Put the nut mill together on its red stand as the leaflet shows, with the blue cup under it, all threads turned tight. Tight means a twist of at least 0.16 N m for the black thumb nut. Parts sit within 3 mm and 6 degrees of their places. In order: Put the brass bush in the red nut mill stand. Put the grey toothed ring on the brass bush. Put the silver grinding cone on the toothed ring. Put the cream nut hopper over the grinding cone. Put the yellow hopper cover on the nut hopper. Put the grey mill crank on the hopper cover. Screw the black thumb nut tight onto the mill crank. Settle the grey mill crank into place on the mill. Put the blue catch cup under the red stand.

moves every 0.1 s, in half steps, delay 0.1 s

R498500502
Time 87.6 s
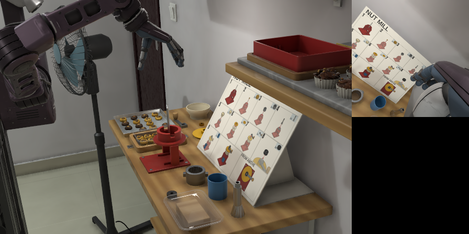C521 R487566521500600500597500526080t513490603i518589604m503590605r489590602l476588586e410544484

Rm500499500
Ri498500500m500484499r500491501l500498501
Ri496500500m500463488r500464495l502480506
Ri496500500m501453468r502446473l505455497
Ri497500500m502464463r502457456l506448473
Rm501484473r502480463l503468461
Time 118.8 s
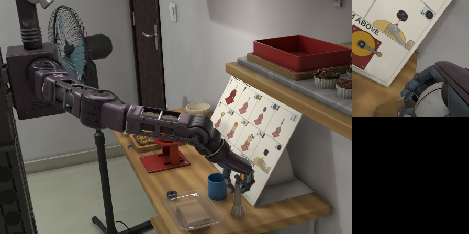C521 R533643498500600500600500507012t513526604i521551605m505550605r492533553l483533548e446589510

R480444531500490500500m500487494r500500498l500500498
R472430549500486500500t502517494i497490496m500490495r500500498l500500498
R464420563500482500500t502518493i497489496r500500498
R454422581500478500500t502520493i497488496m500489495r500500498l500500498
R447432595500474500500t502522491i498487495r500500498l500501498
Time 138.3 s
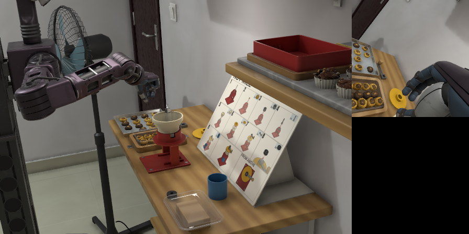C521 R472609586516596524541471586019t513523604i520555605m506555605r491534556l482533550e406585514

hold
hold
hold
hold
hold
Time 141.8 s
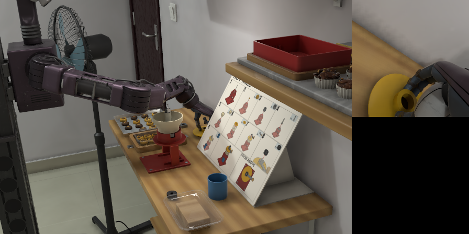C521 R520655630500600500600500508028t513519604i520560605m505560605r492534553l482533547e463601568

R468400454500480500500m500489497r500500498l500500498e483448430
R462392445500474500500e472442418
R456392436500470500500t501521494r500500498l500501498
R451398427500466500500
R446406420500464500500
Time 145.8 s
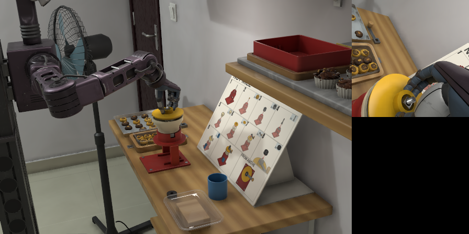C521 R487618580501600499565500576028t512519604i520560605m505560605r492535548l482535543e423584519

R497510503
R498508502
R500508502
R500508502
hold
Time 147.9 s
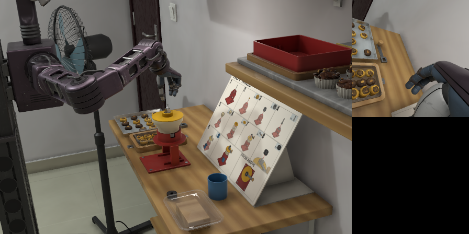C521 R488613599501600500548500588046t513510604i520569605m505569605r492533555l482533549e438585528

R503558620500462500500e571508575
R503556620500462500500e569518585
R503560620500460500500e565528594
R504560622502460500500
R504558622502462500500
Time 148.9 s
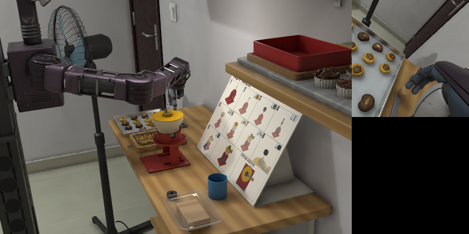C521 R490645664499600500477500597046t513510604i520569605m505569605r492533556l482533550e466601587

R502520547
R499506516500496498500
hold
hold
hold
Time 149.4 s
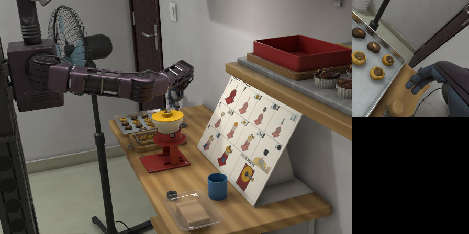C521 R491649672500600500468500595046t513510604i520569605m505569605r492533556l482533550e466603595

hold
R496500501
hold
hold
hold
R498524502t500512500i500488500m500488500e499506504
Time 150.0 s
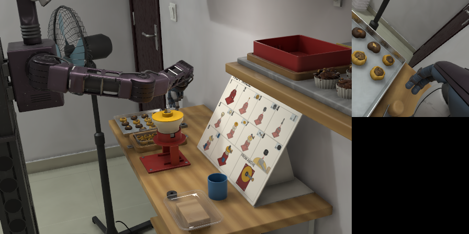C521 R491649672500600500468500595046t513510604i520569605m505569605r492533556l482533550e466603595

R501546504
R501548504t500512500i500488500m500488500
R501534504t500510500i500493500
R498516502t500505500m500494500
R498506502t500498500i500497500m500497500
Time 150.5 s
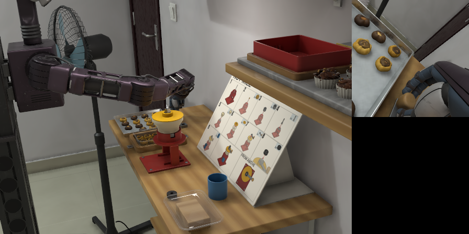C521 R491658672500600500468500595018t513524605i520555605m505555606r492533556l482533550e465606597

Rt501505498i499496499m500496498r500501499l500500499
Rt501514495i499493498m500494497r500500498l500500498
R503498503500510500500t502521493i499492497m500492496r500500497
R507496505500520500500t502519493l501500498
R513496505502530500500t502520493i498490497m500490496r500500498l501500498
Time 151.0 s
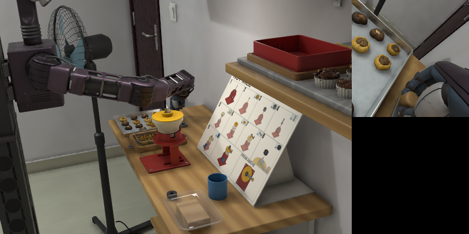C521 R492659673500600500474500597013t513526604i520553605m505552605r492533553l482533548e465607597

R516498507502536500500r500500498
R518498506500538500500i498489496m499490496r500500498l500500498
R518498508500538498500r500500498l500500498
R518498508500538498500r500500498e506484499
R516498509500538500500t502521492r500500498l500500498
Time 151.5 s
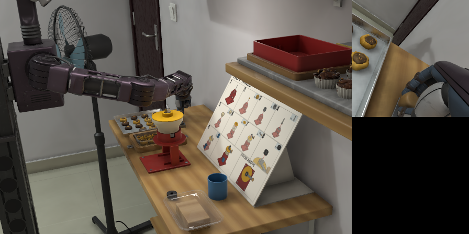C521 R497659674500600500507500600013t513526604i519552605m505551604r492533550l483533545e465605594

R518498506500538500500
R518498508500540500500
R518498508500540500500r499501499l500501499
R518498508500538500500
R518498506500538498500
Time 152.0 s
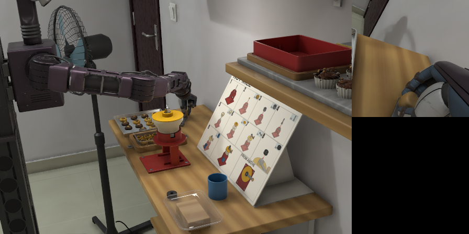C521 R503659676500600500540500591013t513526604i519552605m505551605r492534548l482534543e466603595

R518498506500540498500
R516498509500540500500r500501499l500501500
R516498509500538500500
R516498509500538500500e499492525
R518498506500540500500
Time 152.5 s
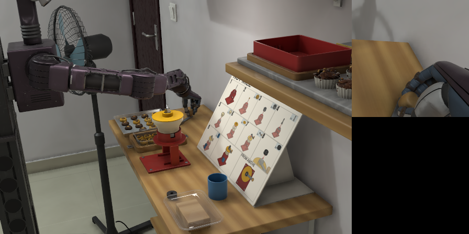C521 R508659678500600500569500572013t513526604i519552605m505551605r491535547l482535543e466601600

R518498506500540500500
R518498508500540500500
R518498508500538500500
R516498509500538500500
R514498507498534498500
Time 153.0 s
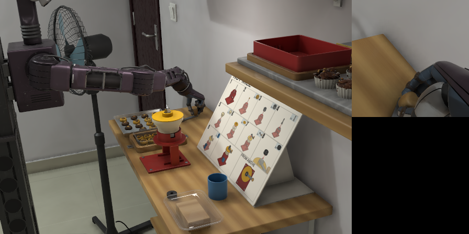C521 R513659680499600501590500544013t513526604i519552605m505551604r492535547l482535543e464601608

R511498506498526498500
R507498503500514500500
R500498500500506500500
hold
hold
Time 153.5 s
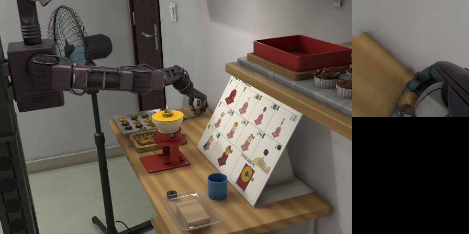C521 R515659680500600500595500532013t513526604i519552605m505551604r492535547l482535543e463602612

Rt501516494i499492497m500494497r500501500
R498496502t500506498i500497499m500498499
R498492500t500499500i500501500m500501500r500499500
R498486500t500497500i500503500m500503500r500499500
R498470498500498500500t500495500i500505500m500505500
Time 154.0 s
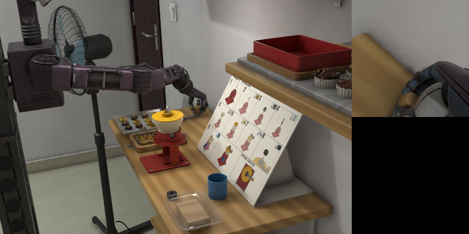C521 R515658680500600500595500533016t513524604i520553605m505552605r492535548l482535543e463601612

R494456499500492500500t500483500i500518500m500519500r500500503l500500501
R489458496500476500500t500481500i500519500m500520500r500499503l500498505
R482468494500460500500t500486500i500514500r500501504e514478458
R478480492500446500500t500494500i500505500m501506500r500500504l500499502
R476486491500440500500r500500504l500500501
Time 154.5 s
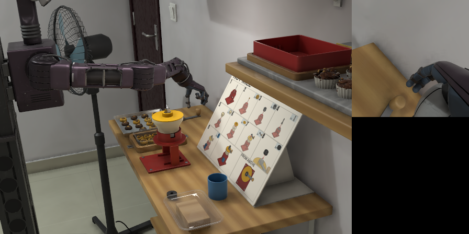C521 R512649679500600500586500551055t513505604i520573605m505573605r492534551l482533548e465597606

R476492491500438500500r500499503l501500501
R476498491500440500500r500500502l501499502
R476500491500440500500r500500501l500500501
R475504489500438500500l500500501
R476508491500438500500l500500501
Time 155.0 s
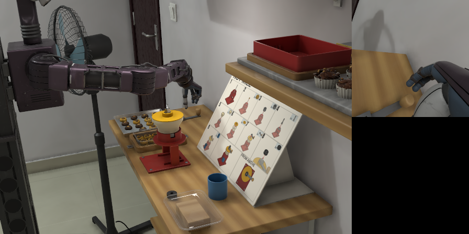C521 R507648677500600500548500588056t513505604i520573605m506574605r492534555l482533549e467597597

R476512491500438500500
R474512491500438500500
R474512491500438500500
R476514491500438500500
R476514491500440500500
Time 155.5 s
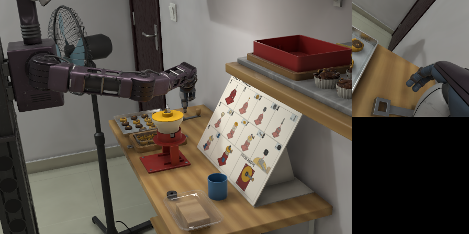C521 R500652674500600501489499599056t513505604i520573605m506574605r492534555l482532550e465603598

R478512492500448498500
R482508494500458498500
R489504496498474500500
R494502499498490500500
hold
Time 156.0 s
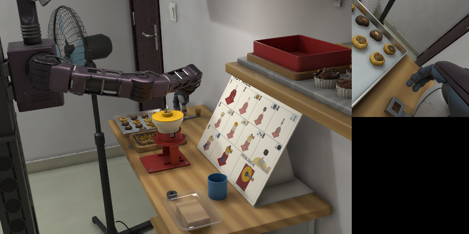C521 R497654672499600500459500591056t513505604i520573605m506574605r492534555l482532550e464605604

R498498500
hold
hold
R499518504500498500500t500513500i500488500m500488500
R501536504
R499542504500498500500t500512500i500488500m500488500
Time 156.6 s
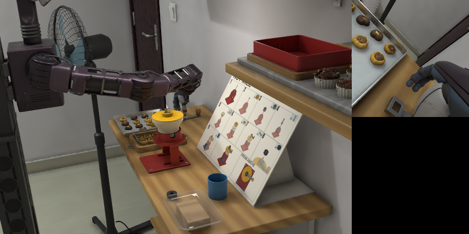C521 R497655672500600500459500591052t513507604i520571605m506572605r492534555l482532550e464605605

R498532502t500510500i500488500m500488500
R498516500t500509500i500495500m500493500
Rt500505500i500494500m500495500
R498502500t501506499i499496499m500497499
Rt502521492i498487496m499489495r500500498l500501498
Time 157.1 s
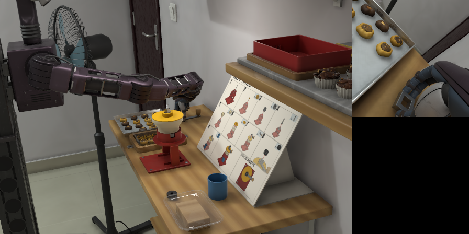C521 R497661672500600500458500591023t513521605i520556606m506556606r492534555l482532550e462608608

Rt504535483i497481492m499482491l501500498
R498500500t505539479i497479491m499481490r500500497l501500498
R498488500t505539479i497478491m499479490l501500498
R497476497500502498500r500500498e512484481
R497468486500506498500r500500498l500500498
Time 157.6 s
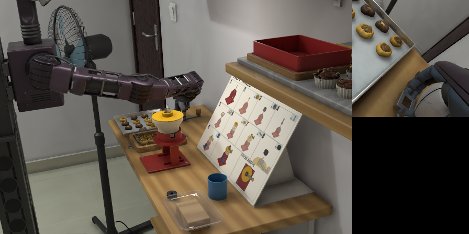C521 R497660672500600500458500591019t512523604i518555605m502555605r492534552l483533547e462608608

R496466470500512498500t504537481m504483491r500500498l500500498
R491454439502524498500t501535483i500478492m505485493r500500498
R487442409502536498500t500533485i501479493m505486494r500500498l500501498
R485436393502542498500t499531486i501481493m503487494r500500498
R485434391502544498500t498528488i500483494m502487494r500501498
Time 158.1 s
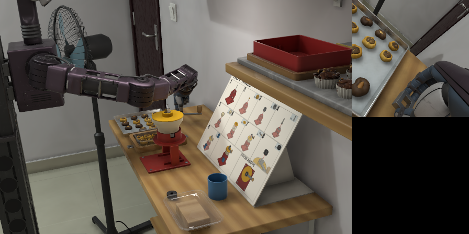C521 R496649658502600500477500597019t515522604i520555606m504554606r492534549l482533544e466603585

R485434393499544496500t498523491i497487495m500488494l500501499e472456369
R486434395500542498500t500520494i498489497m499489496e462454379
R486436399500542498500t503518495i499491497m499490495r499501499
R487440403500540498500t504520494i499491497m499489495
R487446409500536498500t505521494
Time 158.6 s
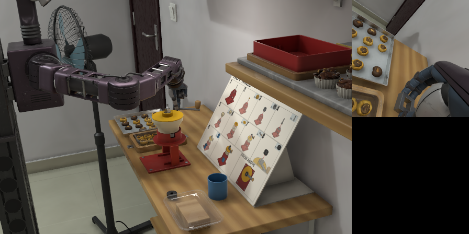C521 R493631628505600499519500598020t509521604i520553605m506555605r491535547l482535543e455592548

R488450417500532498500t505527490i498489496m499487494r500501499
R489452422498532498500t506531488i497486495m499485493
R490454426498532498500t506532486i497485494m499484492
R490454426498530498500t506534486i497483494m499482492
R490452426497530497500t506534485
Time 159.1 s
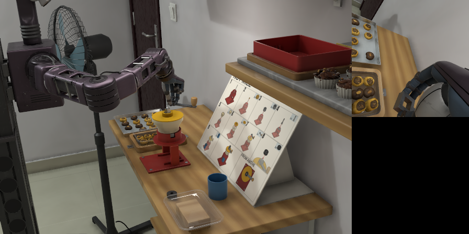C521 R490619607506600497546500589020t510522604i519554605m505555605r491536547l482535543e443586532

R490454426498530498500i498482493m500482491
R490452424498530498500t506533486i499483494m500483492
R490454424498530498500t505530489i499485495m500485493
R491454428498530498500t505527490i498486495m499486494
R493462438498526498500t504524492i498488496m500488495
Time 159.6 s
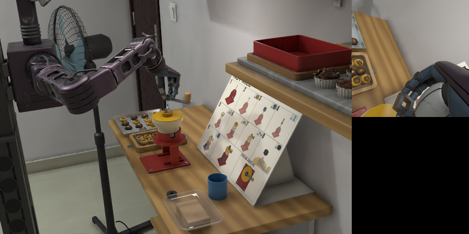C521 R488608587507600494568500573020t512521604i520553605m505554606r491536547l482535543e430583523

R493468450498520498500t503522493i498489496m500489495
R496482472498512498500t503520494i498490497m500490496
R498492490t502519495
Rt503520494
Rt503523492i498489496m499489495
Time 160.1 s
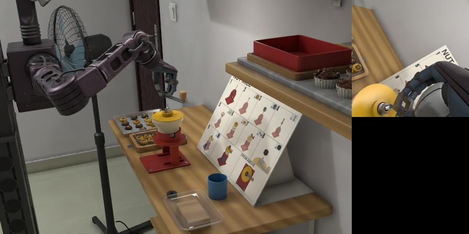C521 R488604580507599492575500566021t512520605i520554606m506554606r491536547l482535543e426583521

Rt503525492i498488496m499488495
Rt503527491i498487496
R499504504500504498500t503528490i498486496m499486494
R499516506497514495500i498486495
R499526506496516493500t503526491
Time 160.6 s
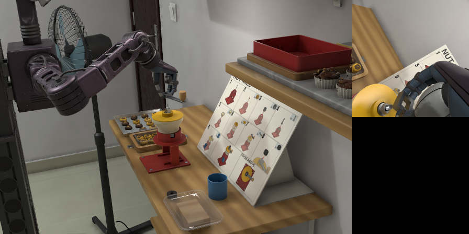C521 R488605580508599491578500563020t512521604i519554606m506554606r491536547l482535543e426583521

R499530504t503525491i499487495m499487494
R498528502t503524492i499488496m499488495
R498524502t503523493m499489495
R498520502t502522493i498489497
R500516502
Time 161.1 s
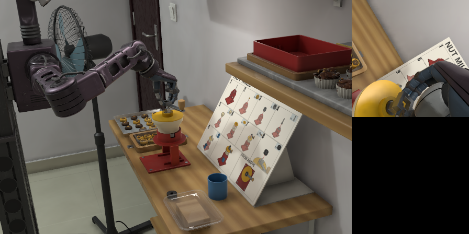C521 R488612580509599490580498560020t513521605i520554606m505554606r491536547l482535543e424584520

R498510502t502521493
R498506502
R498506502t502520494m500490496
R500506502t502521493m500490495
R498504502t502522493m500489495
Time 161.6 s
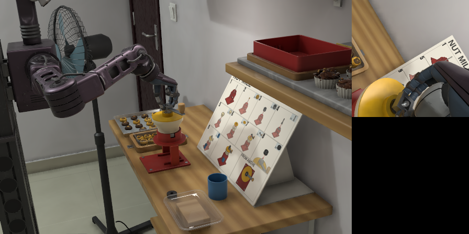C521 R488614580510599490580498560020t513521605i519554606m505554606r491536547l482535543e424584520

hold
R498500502t502523493i499488496
hold
hold
R498502502t502522493i498489496
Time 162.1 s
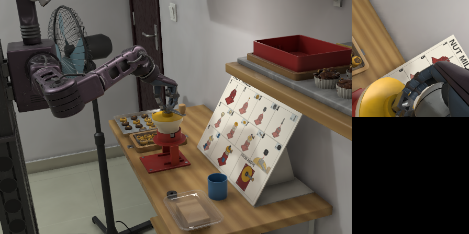C521 R488615580509599490580498560020t512521605i520553606m506554606r491536547l482535543e424584520

R498508502
R498510502
R500508502498502500500t503524492
R500504502498516500500t503526491i498488496m499488494
R500500502500528500500
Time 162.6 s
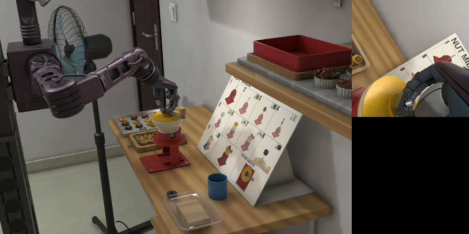C521 R488617580509599489583499556020t512521605i520553605m505554606r491536547l482535543e424585520

R498498502500536498500m499487494
R498498502500536498500t503527490
R500498502500522500500
R500498502500508500500
hold
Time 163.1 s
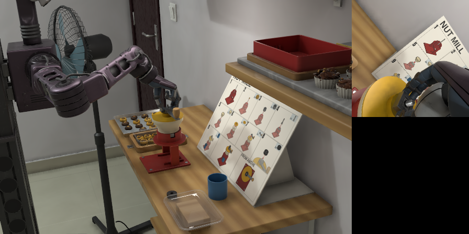C521 R488617580507599488593498536020t512521604i519554606m505554605r491536547l482535543e427585521

Rt503526491i499487496
Rt502520494i499490497m500490496
Rt501507499i500497499m500497499
R498498502t500499500i499501500m500501500
R498496502t500497500i499503500m500503500
